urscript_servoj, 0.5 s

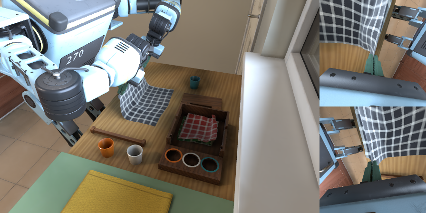R joints 116 24 -90 116 108 -91 -4, 325 -59 123, -39 -3 -92, 92 11 -39, 2. L joints 119 51 -94 134 108 -87 -1, 295 179 121, -37 -6 -93, -92 -11 37, 2. Torso joints 359. Base. Camera 767 -633 605, -34 71 -62, 90 43 0
servoj([2.0266, 0.4216, -1.5729, 2.0321, 1.8908, -1.5865, -0.0731]) # right
rq_move(250) # right
servoj([2.0738, 0.8936, -1.6364, 2.3363, 1.8823, -1.5098, -0.0256]) # left
rq_move(250) # left
set_torso([0.359])
set_base([0.000, 0.000, 0.0000])

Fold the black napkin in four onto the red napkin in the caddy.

servoj([1.9705, 0.3529, -1.6262, 1.7179, 1.7851, -1.5939, -0.3254]) # right
rq_move(244) # right
servoj([1.9875, 0.8344, -1.6665, 2.0464, 1.7690, -1.5219, -0.2539]) # left
set_torso([0.361])
